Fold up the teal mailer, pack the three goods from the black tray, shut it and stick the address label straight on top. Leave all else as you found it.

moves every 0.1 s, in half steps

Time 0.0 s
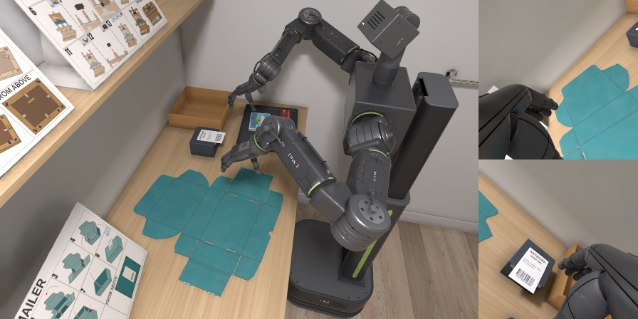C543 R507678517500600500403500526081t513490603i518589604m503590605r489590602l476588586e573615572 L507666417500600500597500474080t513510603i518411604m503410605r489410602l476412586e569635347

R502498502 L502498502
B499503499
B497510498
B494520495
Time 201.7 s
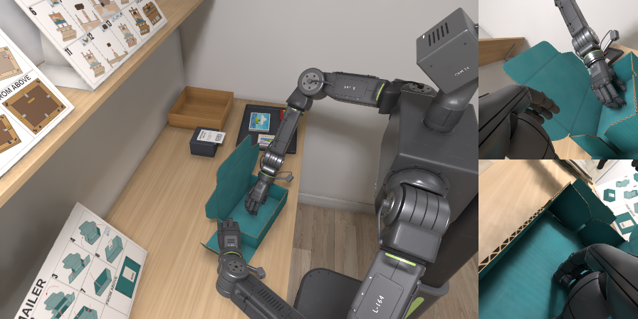C543 R525737435498600501443500418050t512508604i518568605m503571605r490571602l477573592e569634486 L500705380493584554501554416074t513504604i517418605m503417605r490416602l476417588e559670292

Rt507497501 L451520478543508494500l500501501
Ri500500501 L451530478543508494500l501500500
L457548484538508494500
Ri500502501 L471574496530506495500l500499500
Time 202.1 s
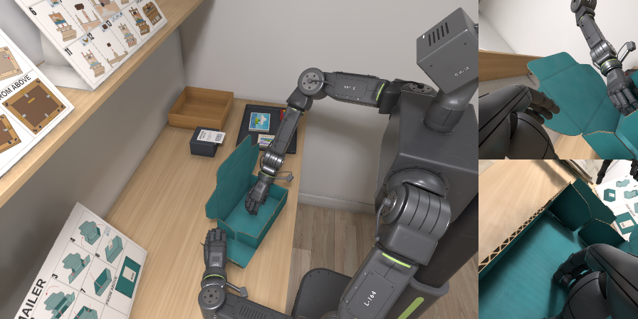C543 R525737435498600501443500418049t513508605i518568605m504571605r490571602l477573592e568634486 L492710377499568573500573432074t513504604i517418605m503417605r490417602l477417588e557679304

L489596515518504497500
Ri500503500 L509606539e478528575
L520592550
Ri500504500 L517558538
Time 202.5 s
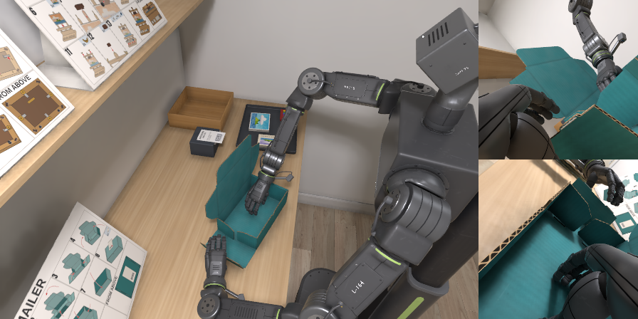C543 R525737435498600501443500418049t513509605i518569605m504572605r490571602l477573592e568633486 L493726382501563577500577437074t513504604i517418605m503417605r490417602l476417588e554684318

Rm499499500
Ri500504500
Rt506495500i500504500 L501502502
hold
Ri501505500m500498500
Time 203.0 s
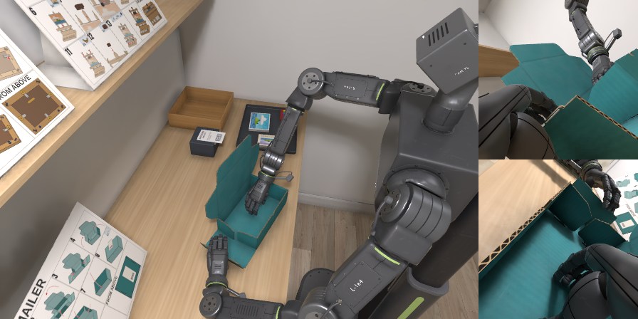C543 R525737435498600501443500418049t513509604i517569605m503571605r490571602l477573592e568633486 L494728384500564577500577436074t513504604i517418605m503417605r490417602l476417588e554685320

L505504507
L508510514
L512510521
Ri500506500 L512506521
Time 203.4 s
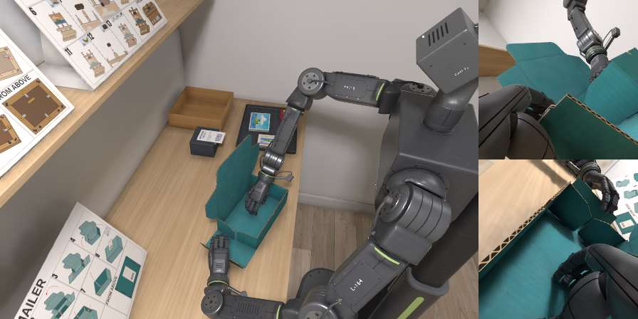C543 R525737435498600501443500418049t513509604i518569605m503571605r490571602l477573592e568633486 L495729386500564577500577436073t512503604i517418605m503417605r490417602l476417588e554686320

Rm500498501 L511496517
L507484512
L505468513
L508456514t502499501
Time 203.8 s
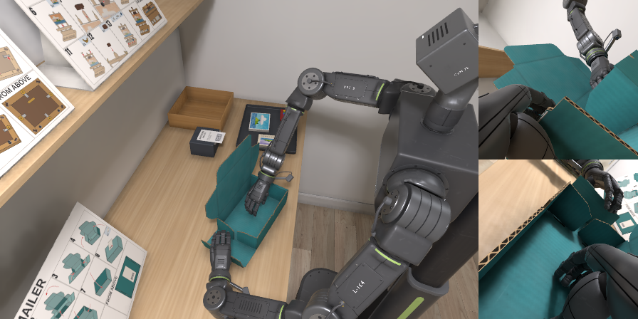C543 R525737435498600501443500418052t513508604i518574605m503570605r490571602l477573592e568634486 L496726387500565576500576435076t511507603i517418605m503417605r490417602l476417588e556686319

L512448519
Ri500500501 L514444525t503496501
L519444533t503495501
Ri500498501 L523446543t504494502
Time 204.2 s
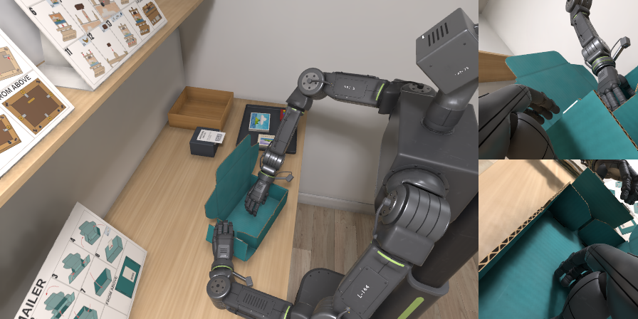C543 R525737435498600501443499418052t513507604i518575606m503570605r490571602l477573592e569634486 L498717391500565576500576435078t511508603i517418605m503417605r490417602l476417588e559686315

L531452552t504493502e510498487
Ri500497500 L534458560502502499500e508500493
Ri500496500 L538470565t505491502
Rt506497500m501500500 L539480566t505491502
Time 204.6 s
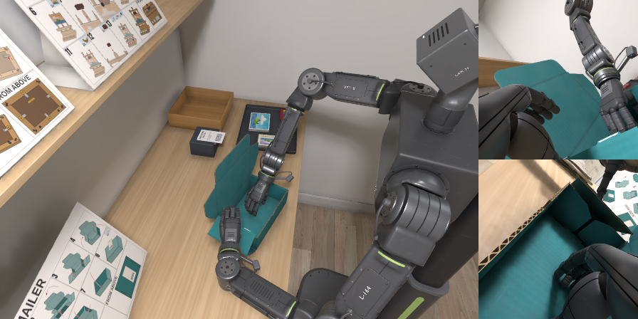C543 R525737435498600501443499418052t513507604i518574606m503570605r490571602l477573592e569634486 L504710401501565576499576435072t513502605i517418605m503417605r490417602l476417588e560686313

Rt506498500i500495499 L523484543
L506484510
Rt506498501i500493500m500500501 L486484475t500501500
Rm500500501 L473484453t498504499
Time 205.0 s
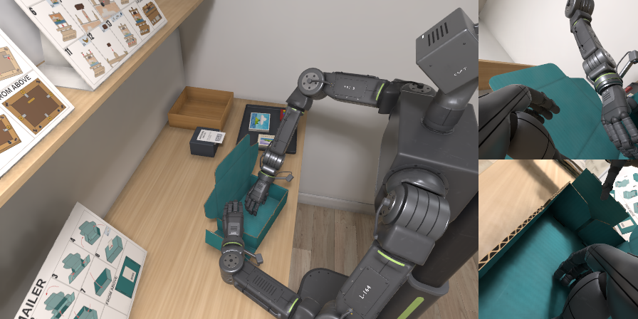C543 R525737435498600501443499418051t513508604i518572605m504571605r490571602l477573592e569634486 L504707402501564577499577436069t515500606i517418605m503417605r490417602l476417588e561686313

Ri500495500 L474486456t497505499
Rt506498501 L484492474
Ri500495500
Rt506499501
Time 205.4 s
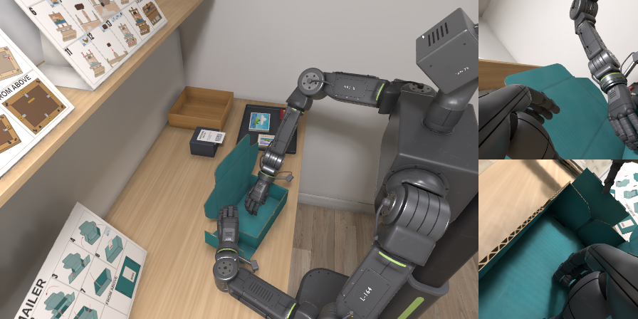C543 R525737435498600501443500418050t513508605i518569605m504570605r490571602l477573592e569634486 L502706397501564577499577436074t513504605i517418605m503417605r490417602l476417588e560685311

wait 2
Rt505498500
Ri500498500
L503500501
Ri501499500m500501501
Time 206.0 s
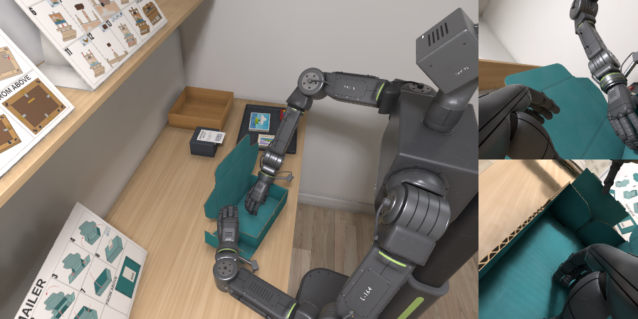C543 R525737435498600501443499418050t513508604i518569605m504571605r490571602l477573592e569634486 L502706397501564577499577436074t513504605i517418605m503417605r490417602l476417588e560685311

hold
hold
L482504471t500502500i500498501m500499501r500499500l500499500
Rt505499501i500500501 L464510441t500507498i500493499m500493500r500493500l500495497
Rm499501501 L449518419e477482490
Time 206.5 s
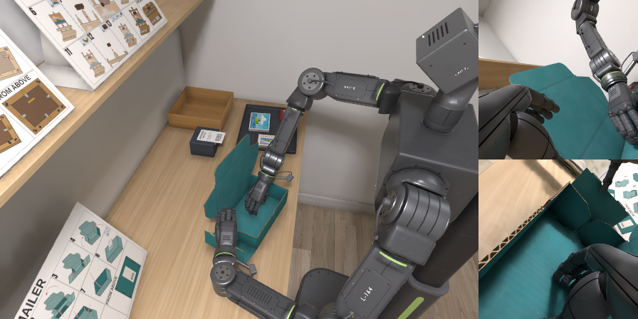C543 R525737435498600501443499418050t513508604i518569605m504571605r490571602l477573592e569634486 L499707392501564577499577436079t513506604i517414605m503415606r490415602l476416588e559684310

L448526415e471482496
L451542423e467486509
Ri500501500 L457560433t500501500e465492526
Rt505498500 L473580459e465500544
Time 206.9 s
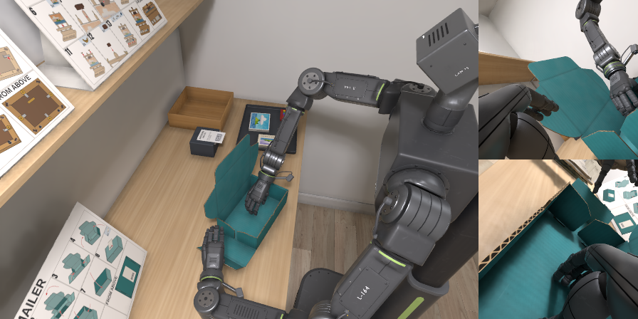C543 R525736435498600501443499418049t513509605i518569606m503571606r490571602l477573592e569634486 L490713379501564577499577436080t513510603i517413605m503410605r490410602l477414587e554682311

L488590481e467504554
L499568498
L501536504
Ri500502500 L501512504
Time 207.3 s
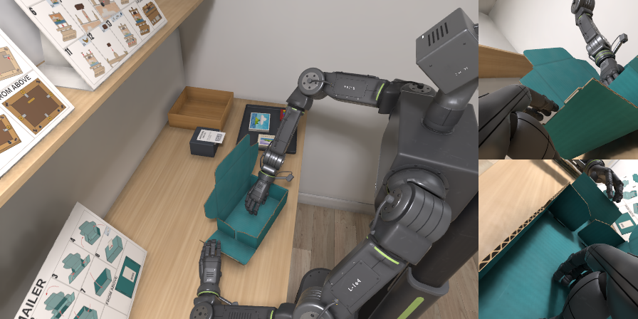C543 R525737435498600500443499418050t513509604i518570606m503571605r490571602l477573592e569634486 L489725376501564577499577436080t513511603i517413605m503410605r490410602l477414587e550682318

hold
Rm500499500
Rm501500500
L501488504
Rt505498501i501502500 L502468506
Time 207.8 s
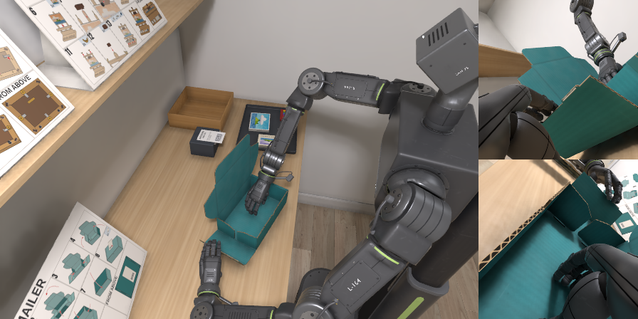C543 R525737435498600501443499418050t513509604i518570605m503571605r490571602l477573592e569634486 L489725376501564577499577436080t513511603i517413605m503410605r490410602l477414587e550682318

Ri500503500 L501450502
Rm500499500 L495442493
Rt505497501 L496452489
L495470493
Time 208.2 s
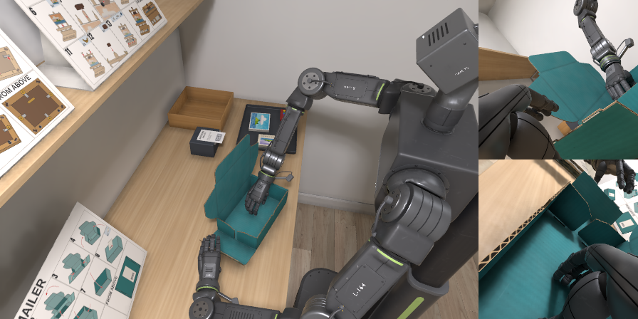C543 R525737435498600501443500418050t513509604i518570605m503571605r490571602l477573592e568633486 L488717375501565576499576435080t513511603i517413605m503410605r490410602l477414587e552681313

hold
hold
hold
Ri500503500
Rt505496500 L500500500t500497501i501500500m500503500r500503500l499500500
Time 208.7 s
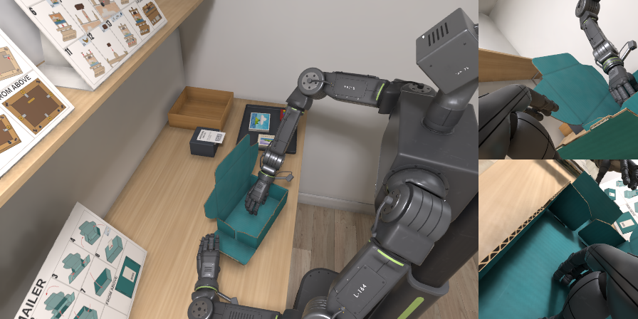C543 R525737435498600501443500418049t513509605i518570605m503571605r490571602l477573592e568633486 L488715375501564577499577436080t513511603i517413605m503410605r490410602l477414587e552681312

Rm500498500 L492506490491500499500t500494502i500502501m500502501
Ri500504500 L483510479483498500500t500498501i500499500m500503501r500502500
Rm500498501 L478514470477498501500t500494501i500502500m500503500l500499499
L476520466472500500500t500501500i500498500m500501500
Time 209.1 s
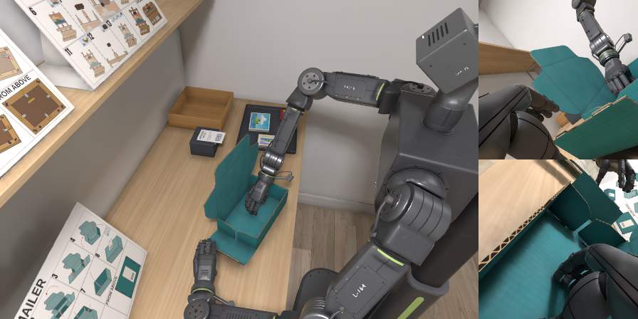C543 R525737435498600501443500418050t513508604i518570605m503571605r490571602l477573592e568633486 L485717371501571570500570429078t513506604i518416606m503414605r490413602l477416588e550679311

L478540472468500500500
L481556479466500500500
L492560497472500500500
L504550516483500500500t500501500
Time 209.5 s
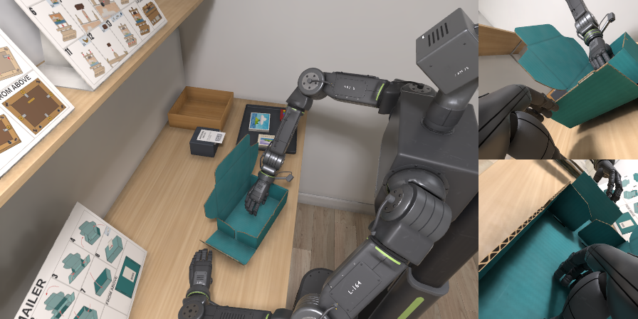C543 R525737435498600501443499418051t513508604i518572605m503570605r490571602l477573592e569634486 L483727367501582557499557418080t513507604i518413605m503413606r490412602l477417588e546677312

L519530533498500501500
L529510547511500500500e517518506
Ri500501501 L535498551522500500500e524522508
L537494552530500499500e525526516
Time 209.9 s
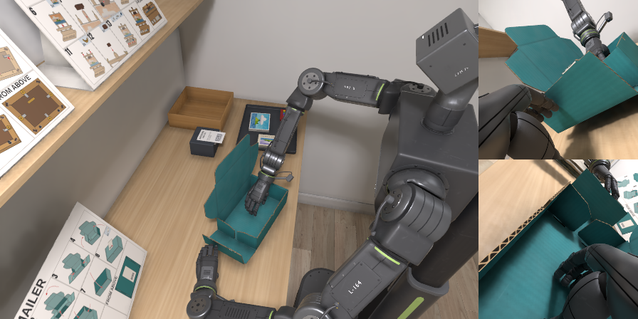C543 R525737435498600501443499418051t513508604i518572605m503570605r490571602l477573592e569634486 L487729375501578562499562422080t513508604i518413605m503413606r490412602l477417588e549680314

Rt504497501 L537492550534500500500e527528524
Ri501500500 L533492545534500500500e524526527
L523494532524500501500
Rm500499500
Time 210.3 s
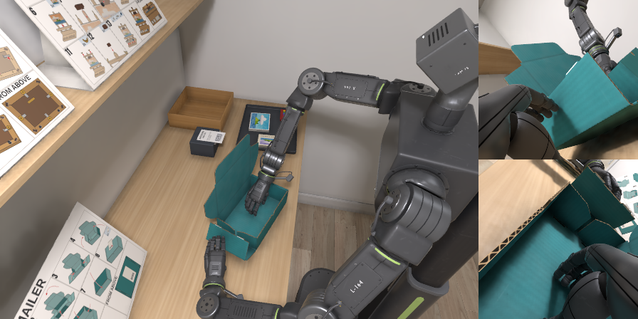C543 R525736435498600501443499418051t513508605i518572606m503570605r490571602l477573592e569634486 L492727382501566575500575434080t513508604i517413605m503413606r490412602l477417588e553684318

Ri500499500
hold
L501500504
Ri500498500
Li501500500
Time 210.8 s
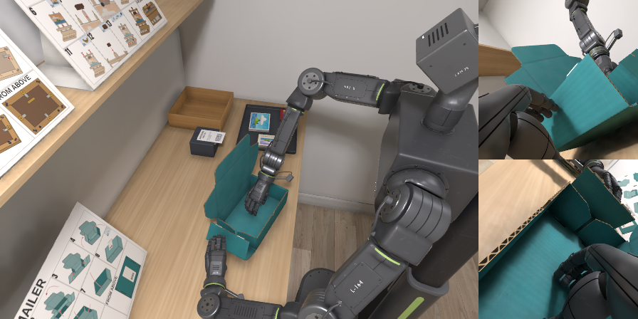C543 R525737435498600501443500418051t513508605i518572605m503570605r490571602l477573592e568634486 L492727382501565576499576435080t513508604i517413605m503413606r490412602l477417588e553685318

Rt504498500
Rm500500501 L502500506t500496501i500504501m500502500r500502500l500503502
Ri500497500 L512502521502500499500t500490501i500510501m500508500r500508500l500508503
Rm500501500 L525502535t500487500i500513500m500511499r500512500l500511503
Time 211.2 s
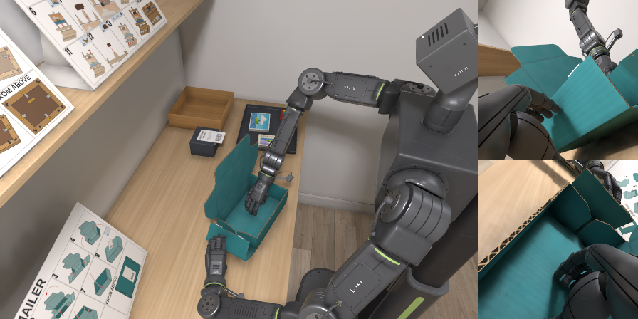C543 R525737435498600501443499418051t513508604i518572605m503570605r490571602l477573592e569634486 L493727383501565576499576435075t513504605i517417606m503416606r490415602l477420590e553685319

L529498542502500499500i500511500m500511500r500512500l500509502
L527492543t500492499i500510500m500512500r500512500l500510501
Ri500496500 L525486537t500490500i500512500m500512500r500512500l500506500
L522484534t500487500i501511500m500512500r500512500l500505500
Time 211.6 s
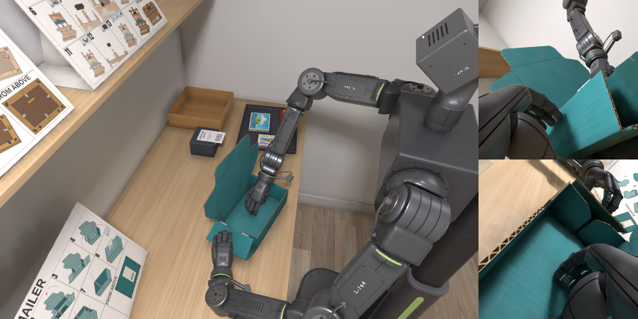C543 R525737435498600501443499418051t513508604i518572605m503570605r490571602l477573592e569634486 L498726390501564576500576436048t513492604i517431606m503431605r490431602l477433592e558687319

Rm500501501 L522484534t500496500i501500500m500500499r500505500l500501500
Ri501495500 L523486536t501485498i500503499m500500499
Rt504499501 L525488535497502503500t503475494i499509498m500502499
L524488534493502505500t504469491i499515497m500506499
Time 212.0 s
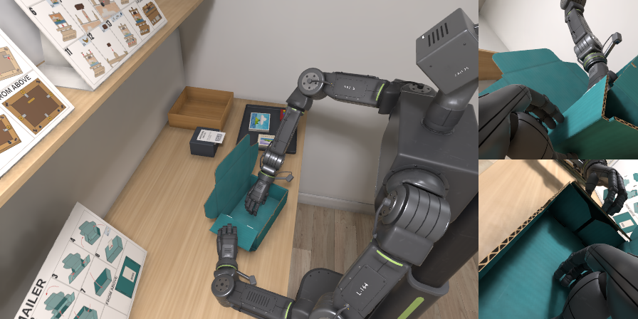C543 R525737435498600501443499418051t513507604i518572605m503570605r490571602l477573592e569634486 L501724395501565576499576435033t512480604i517436605m503434604r490436602l477434592e560688318

Ri500495500 L521486531492500507500t503477492i500514497e508496486
Ri500495500 L518484525492500507500t502483494i500518496m500510499r500505500l500505500
L516488519495498508500t501494499i500510498r500509500l500510500
L515490516497498508500t501503502i500505499m500505500r500509500
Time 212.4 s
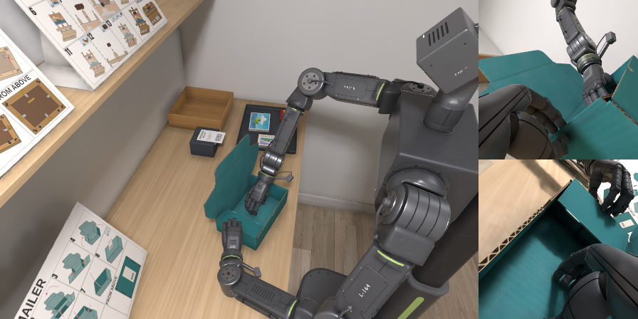C543 R525737435498600501443500418050t513508605i518570605m503570605r490571602l477573592e568634486 L504721399498568573496573432008t512466600i518446604m503443604r490440602l477438592e562688315

L511494513497498508500t502505502i500501500m500502500r500507500l500507500
Ri499496500m501502501 L510496509495498508500t502506503i500500501m500500501r500504500l500504500
Rt505500500 L509498507497498508500t502504502m500501501r500503500l500503500
L508500505495498510500t502503502i500499501m500500501r500502500l500502500
